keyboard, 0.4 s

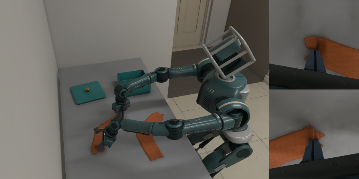R -83 1117 1204, 0 100 1, 79 0 61, 3. L -191 1114 943, -48 88 -4, -8 0 100, 3. Base. Camera 1131, 0 60 80, 100 0 0

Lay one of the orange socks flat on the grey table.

R> d2 r46 s1 x3 L> d2 r45 x1
